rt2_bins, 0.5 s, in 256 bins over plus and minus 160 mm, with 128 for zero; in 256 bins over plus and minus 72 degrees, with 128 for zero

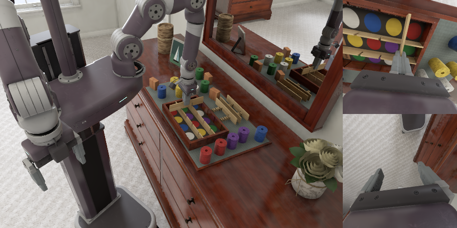R 318 -262 361, 0 0 -100, 0 100 0, 94. L 175 434 89, 1 0 -100, -91 42 -1, 3. Base. Camera 761 -384 877, -48 58 -65, 76 65 2

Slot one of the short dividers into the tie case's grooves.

0 128 128 128 128 128 128 0 125 129 126 128 128 128 255 128 128 128
